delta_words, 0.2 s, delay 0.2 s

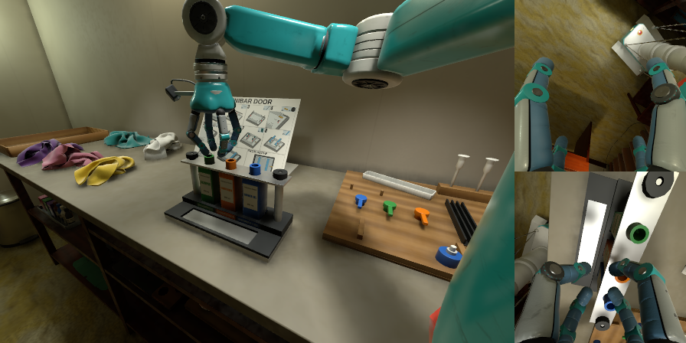R -83 121 404, 0 100 0, 87 0 50, 32, tips 0 -23 123, 22 0 122, 0 22 123, -22 0 123. L -404 -109 -119, 0 100 0, 70 0 71, 126, tips 0 73 123, 73 0 123, 0 -73 123, -73 0 123. Base. Head -46 23. Camera 1111, 0 39 92, 100 0 0

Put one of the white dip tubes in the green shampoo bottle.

R right 109 down 2 away 19 tipaway 0 open 4t500498500i502500501m500502501r498500501 L up 1 near 1 tipaway 0 B501500501 E501500
